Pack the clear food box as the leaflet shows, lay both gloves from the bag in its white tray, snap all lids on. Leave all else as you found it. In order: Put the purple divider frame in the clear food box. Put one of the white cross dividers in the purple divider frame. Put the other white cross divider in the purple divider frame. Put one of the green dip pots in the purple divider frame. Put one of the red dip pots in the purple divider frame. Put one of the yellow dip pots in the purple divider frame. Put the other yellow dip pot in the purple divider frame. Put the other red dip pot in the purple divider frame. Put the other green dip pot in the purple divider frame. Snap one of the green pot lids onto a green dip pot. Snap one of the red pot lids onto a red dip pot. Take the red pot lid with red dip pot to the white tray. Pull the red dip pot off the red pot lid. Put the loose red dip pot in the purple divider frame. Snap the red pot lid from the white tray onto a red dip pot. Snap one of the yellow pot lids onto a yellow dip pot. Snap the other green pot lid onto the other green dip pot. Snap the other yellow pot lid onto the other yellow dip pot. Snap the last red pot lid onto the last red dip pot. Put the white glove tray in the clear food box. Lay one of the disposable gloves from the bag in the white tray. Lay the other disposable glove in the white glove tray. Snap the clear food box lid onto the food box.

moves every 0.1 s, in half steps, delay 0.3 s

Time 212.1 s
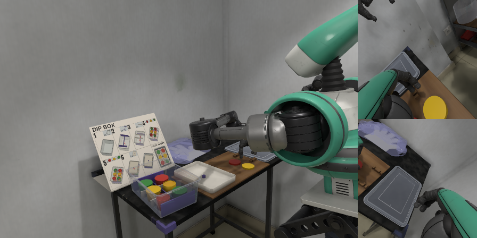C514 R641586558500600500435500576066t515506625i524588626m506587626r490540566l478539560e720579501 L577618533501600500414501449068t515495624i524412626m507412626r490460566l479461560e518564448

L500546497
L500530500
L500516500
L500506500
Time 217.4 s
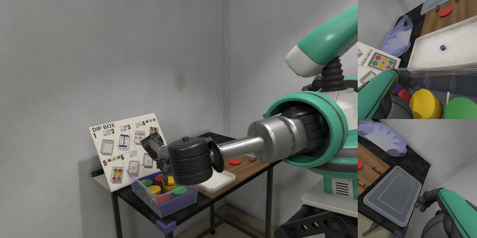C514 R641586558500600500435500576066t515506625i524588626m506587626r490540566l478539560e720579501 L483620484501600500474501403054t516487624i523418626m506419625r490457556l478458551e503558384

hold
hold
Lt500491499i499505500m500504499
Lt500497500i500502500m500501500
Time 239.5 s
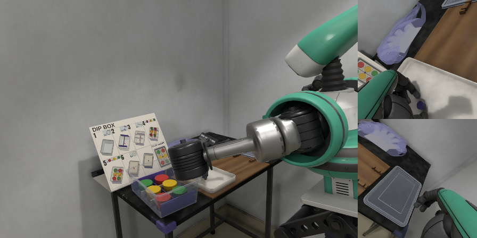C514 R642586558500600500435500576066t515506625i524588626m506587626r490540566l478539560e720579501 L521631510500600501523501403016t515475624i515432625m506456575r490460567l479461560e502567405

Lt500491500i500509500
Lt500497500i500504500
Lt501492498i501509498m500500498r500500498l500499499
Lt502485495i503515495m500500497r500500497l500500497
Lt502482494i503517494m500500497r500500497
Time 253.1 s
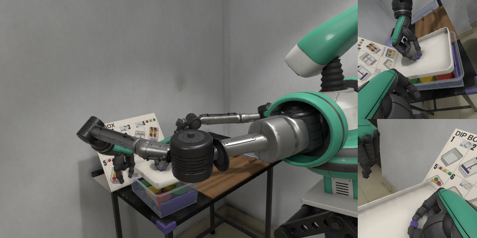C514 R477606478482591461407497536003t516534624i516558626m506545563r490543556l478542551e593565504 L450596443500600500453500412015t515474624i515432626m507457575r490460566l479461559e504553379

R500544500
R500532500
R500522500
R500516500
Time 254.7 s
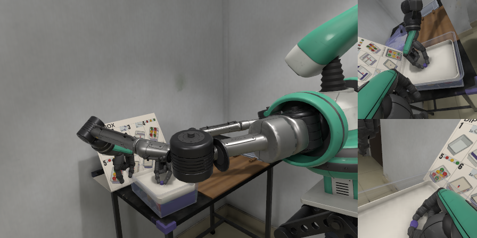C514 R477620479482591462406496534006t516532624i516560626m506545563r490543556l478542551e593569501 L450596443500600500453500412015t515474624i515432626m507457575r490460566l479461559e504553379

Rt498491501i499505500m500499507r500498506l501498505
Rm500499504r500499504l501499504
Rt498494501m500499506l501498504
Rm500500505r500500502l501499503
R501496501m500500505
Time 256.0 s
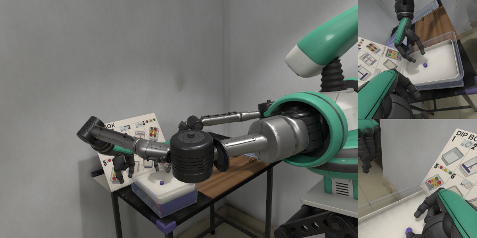C514 R479606480482591462406495534016t514524625i515568626m507543574r490541565l479538559e594561509 L450596443500600500453500412015t515474624i515432626m507457575r490460566l479461559e504553379

R581492564507504493500
R580492563509504492500
R580492563509504492500
R580492563507504493500e571484549
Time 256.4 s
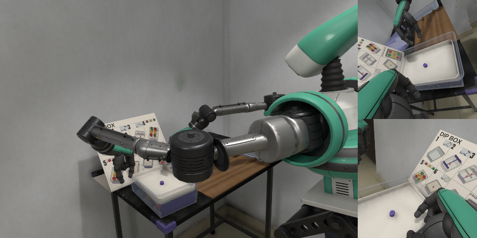C514 R494601492483593468407496538014t515526625i515568626m507543574r490541565l479538559e607558526 L450596444500600500453500412015t515474624i515432626m507457575r490460566l479461559e504553379

R581492564509504495500e575480545
R581492564510504493500
R581492564509504492500
R580492563509504492500
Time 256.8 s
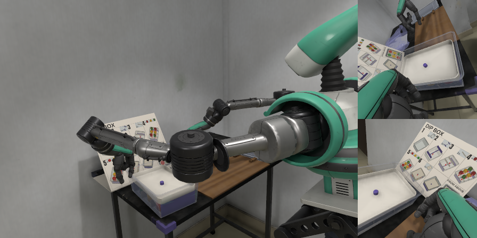C514 R512599505486596475409497541014t515526625i515568626m507543574r490541565l479538559e622555538 L450596443500600500453500412015t515474624i515432626m507457575r490460566l479461559e504553379

R580492563509504495500e579486523
R581492564509504495500e584484519
R581492564507504493500
R580494563509504492500
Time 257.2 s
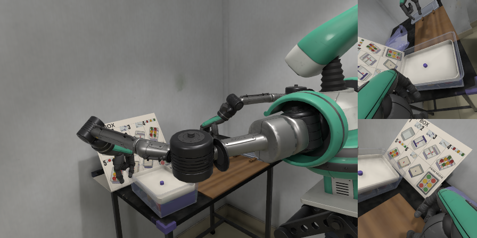C514 R530597519489598482410498544014t515526625i515568626m507543574r490541565l479538559e639553545 L450596443500600500453500412015t515474624i515432626m507457575r490460566l479461559e504553379

R580494563510506493500
R580492563510506493500
R579492564507504493500e580490493
R579492564507504493500e576488489
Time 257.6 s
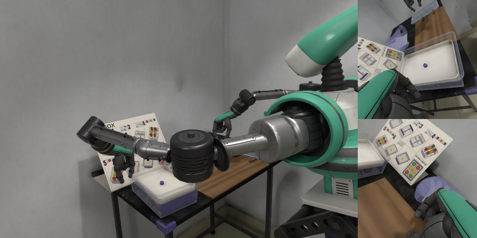C514 R547596532492599489412498547014t515526625i515568626m507543574r490541565l479538559e657551547 L450596443500600500453500412015t515474624i515432626m507457575r490460566l479461559e504553379

R576492561509504495500
R569494553509504495500
R552494540506504495500
R534496526
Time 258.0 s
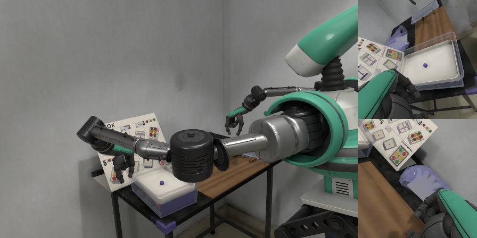C514 R565594546496600495414499550014t515526625i515568626m507543574r490541565l479538559e674549545 L450596443500600500453500412015t515474624i515432626m507457575r490460566l479461559e504553379

R515498514501500499500
R504500504
hold
hold
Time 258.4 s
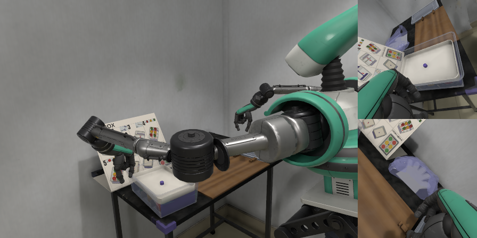C514 R577593555498600500415499552014t515526625i515568626m507543574r490541565l479538559e684549542 L450596443500600500453500412015t515474624i515432626m507457575r490460566l479461559e504553379

B502500500
B508499500
B516498501
B524497502
B529496502
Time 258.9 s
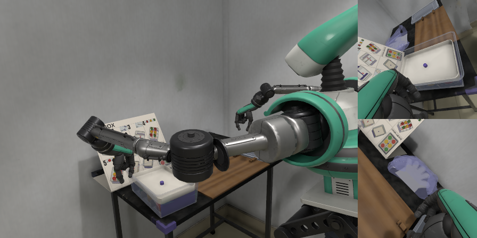C514 R578593555499600500415499552014t515526625i515568626m507543574r490541565l479538559e685549542 L450596444500600500453500412015t515474624i515432626m507457575r490460566l479461559e504553379

B533495502
B535495502
B534495502
B529496501
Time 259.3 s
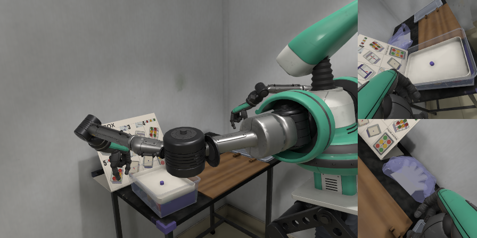C514 R572593563499600500414499552014t515526625i515568626m507543574r490541565l479538559e679549550 L445596451500600500454500411015t515474624i515432626m507457575r490460566l479461559e499553387

B524497501
B517498501
B509498501
hold
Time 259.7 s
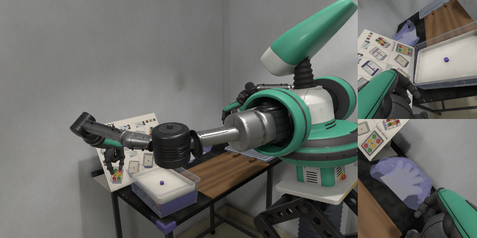C514 R563593575499600500414499551014t515526625i515568626m507543574r490541565l479538559e671549563 L437596462500600500454500411015t515474624i515432626m507457575r490460566l479461559e492553398

hold
hold
hold
hold
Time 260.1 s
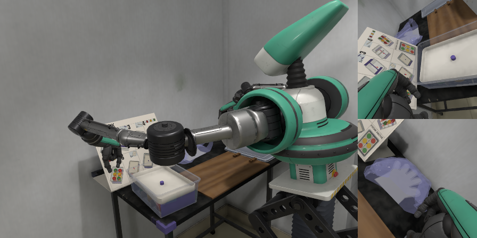C514 R561593579499600500414499551014t515526625i515568626m507543574r490541565l479538559e668549567 L434596466500600500454500411015t515474624i515432626m507457575r490460566l479461559e489553402

hold
hold
hold
Rt500498500i500503500m499500502r500499501
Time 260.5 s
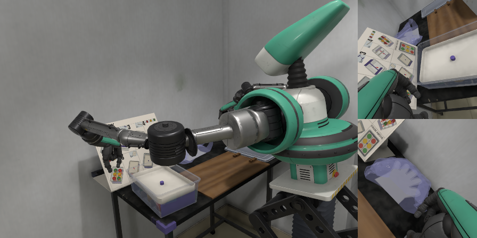C514 R561593579499600500414499551014t515526625i515568626m507543574r490541565l479538559e668549567 L434596466500600500454500411015t515474624i515432626m507457575r490460566l479461559e489553402

Rt500489502i500514502m499500514r500497507l501500502
Rt500475501i502526501m498517537r499504532l502498517
Rt500468499i504531498m498548546r497536552l498515542
Rt500473497i503520497m498558533r498562545l493549544
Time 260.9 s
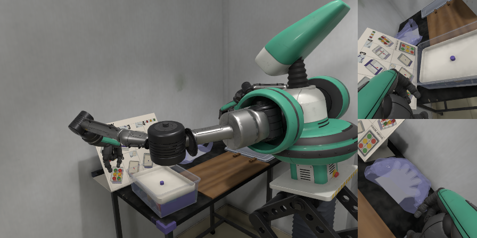C514 R561593579499600500414499551015t515526625i515568626m506543574r490540566l479538559e668549567 L434596466500600500454500411015t515474624i515432626m507457575r490460566l479461559e489553402

Ri504512497m500538513r499555521l490563523
Ri503505499m500519500l495548499
Rm500509499r500513498l500519494
Rr500508499l501507496
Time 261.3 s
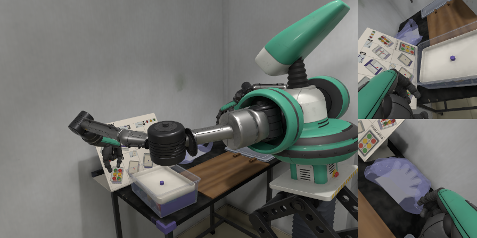C514 R561593579499600500414499551074t515497625i518598626m504574621r489558613l479543594e668549567 L434596466500600500454500411015t515474624i515432626m507457575r490460566l479461559e489553402

R497500503 L503500503t500502500i500498500
R482506516 L514500519t500508500i500493500
R464514534 L527502540500502500500
R447522552 L541504562500504500500
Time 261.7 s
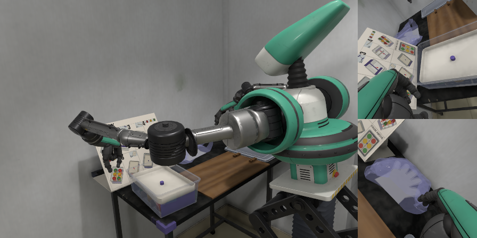C514 R561593579499600500414499551096t515488623i521606624m504606625r488605622l472600604e668549567 L434596466500600500454500411015t515474624i515432626m507457575r490460566l479461559e489553402

R436524561 L553506579500504500500
R432526565 L559506586500504500500
R430524566e426506509 L559504586500504500500
R430526566e422506505 L559504586500504500500
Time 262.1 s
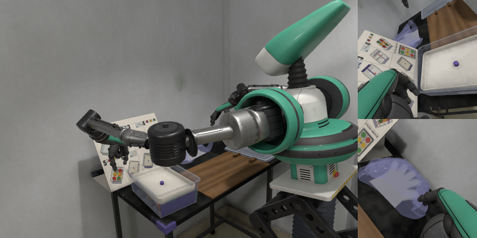C514 R554596586499600500414499551096t515488623i521606624m504606625r488607622l472602603e661550569 L440596473500600500453500412026t515482624i515425626m507457575r490460566l479461559e489554402

R430526566e418510500 L559504586502504499500
R432530565 L559504586503504500500
R433534564503502500500 L559504586501504502500e492502542
R439546558 L559504586500504500500e491498550
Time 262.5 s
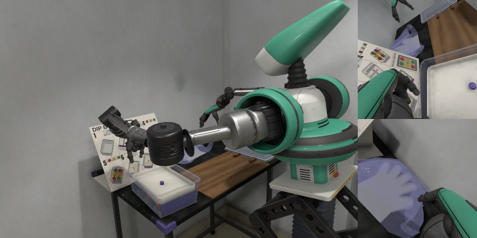C514 R539602600499600499414500551096t515488623i521606624m504606625r488607622l472602603e645552572 L453598492500600499450499413026t515482624i515425626m507457575r490460566l479461559e488555407

R448558550 L559504586500504500500
R460556540 L559506586
R471542528 L559504586503504500500
R486524515 L560502583
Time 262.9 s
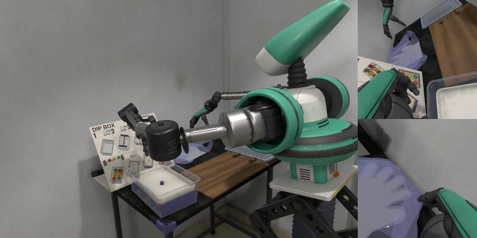C514 R526610613500600500414500551096t515488623i521606624m504606625r488607622l472602603e625556569 L466599510500600500448500415026t515482624i515425626m507457575r490460566l479461559e486556417

L561502585500504500500
L559504586500504500500e508498576
R501500502501500502500 L559504586501504502500e512496575
L558504585501504502500e518498575
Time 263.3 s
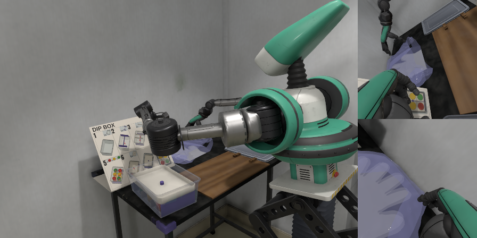C514 R520619620500600500414500551096t515488623i521606624m504606625r488607622l472602603e613561565 L479600529500600500445500416026t515482624i515425626m507457575r490460566l479461559e486558431

L558504585501504502500e524500580
R499498498 L559504586501504502500e531498581
L559504586501504502500e538498583
L558510585501504502500e544500584
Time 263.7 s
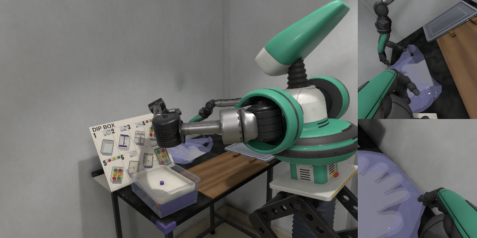C514 R520619620499600501414499551096t515488623i521606624m504606625r488607622l472602603e613561565 L493601547500600499443500418026t515482624i515425626m507457575r490460566l479461559e489558448

L557520583e553504582
L550542573501502502500e555514572
L541560559e555522560
L528564542
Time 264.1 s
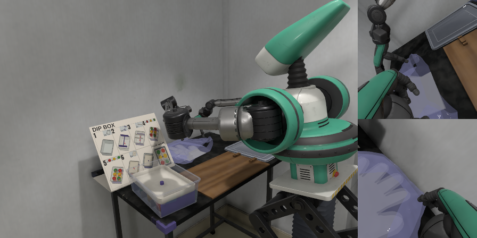C514 R520619620499600501414499551096t515488623i521606624m504606625r488607622l472602603e613561565 L506603566500600499440500420026t515482624i515425626m507457575r490460566l479461559e498557466

L518552530
L508532515
hold
hold
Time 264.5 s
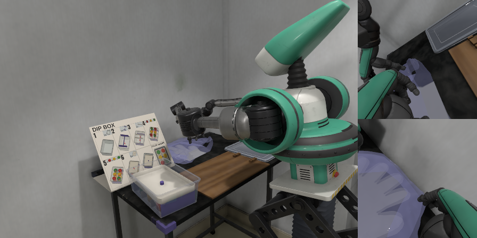C514 R520619620499600501414499551096t515488623i521606624m504606625r488607622l472602603e613561565 L515614579500600499439499421026t515482624i515425626m507457575r490460566l479461559e510561480

hold
R498526501500498500500 L503528500502498499500
R498554504500496500500 L504556502502496499500
R497564503500496500500 L503568503500496500500
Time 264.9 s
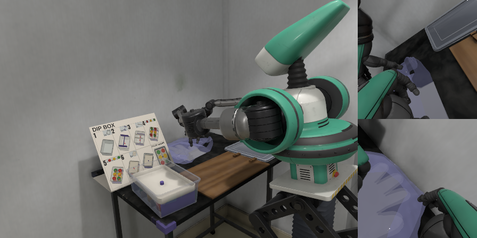C514 R520619620499600501414499551096t515488623i521606624m504606625r488607622l472602603e613561565 L516618581500600500439499420026t515482624i515425626m507457575r490460566l479461559e513563482

R497554503 L501560504501496502500
R498538501501498502500 L501544502
R500522500 L502526499
R500510500
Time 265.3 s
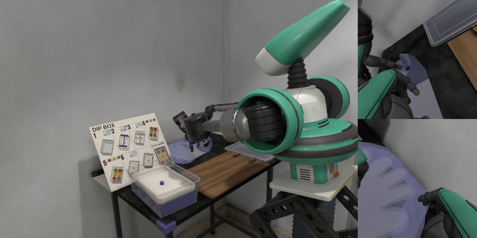C514 R519627620499600500413499550096t515488623i521606624m504606625r488607622l472602603e610566562 L517626581501600500441500419026t515482624i515425626m507457575r490460566l479461559e516567483

hold
L499502498
R500498500 Li500499499
hold
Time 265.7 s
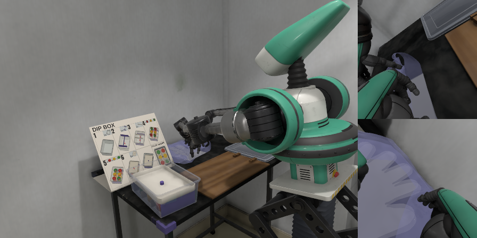C514 R519634620499600501413499549096t515488623i521606624m504606625r488607622l472602603e607568560 L517634581500600501442500418026t515482624i515425626m507457575r490460566l479461559e518570483

hold
R500502500
R500504500
R500504500
hold
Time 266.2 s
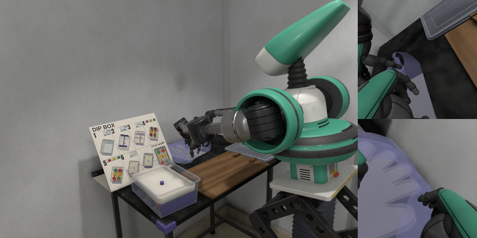C514 R519634621499600501413499549096t515488623i521606624m504606625r488607622l472602603e607568560 L517634581500600501442500418027t515482624i515424625m507457575r490460566l479461559e518570483

Li499500501
hold
Li500501501
hold
R500502500
hold
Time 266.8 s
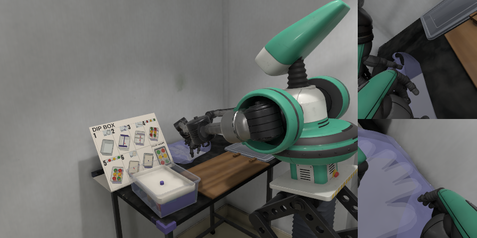C514 R519635621499600501413499549096t515488623i521606624m504606625r488607622l472602603e606569560 L517634581500600501442500419027t515482624i514424626m507457575r490460566l479461559e518570483

L500502500
R500502500 Li500500499
hold
hold
hold
Rt501501500m501500500 L500502500
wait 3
Rm500499501 Li500500501
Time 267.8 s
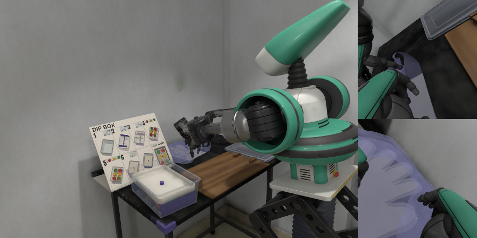C514 R519635621499600501413499549096t515488623i521606624m504607625r488607622l472602603e606569559 L517634581500600500442500418027t515482624i515424625m507457575r490460566l479461559e518570483

Lt500496500i500503501
Rt501502500 Lt500495500i500505500
Lt500495500i500506500
Rt501502500 Lt500496500i500507500
Rt500503501 Lt500496500i500506500
Lt500496500i500507500
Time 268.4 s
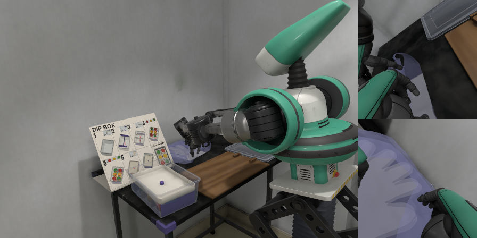C514 R519635621499600501413498549096t516489623i521606624m504606626r488607622l472603603e606569559 L517634581500600501442501418022t515479624i515426626m507457575r490460566l479461559e518570483

Lt500495500i501508500
Rm500499500 Lt500495500i501508500
Lt500495500i501508499
Rm499499499 Lt500495500i501509499
